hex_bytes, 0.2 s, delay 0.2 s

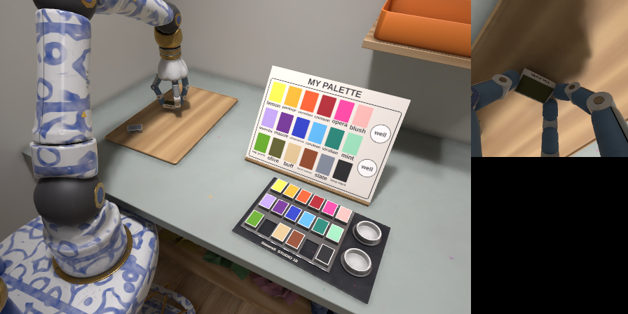R -167 502 855, 1 100 1, 97 -1 -23, 31, tips 0 -45 147, 11 7 147, -11 7 147. Base. Camera 540, 2 64 77, 100 -4 0

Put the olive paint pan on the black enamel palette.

65C95A7C680580B69BE24800800800800800800800800800800800800
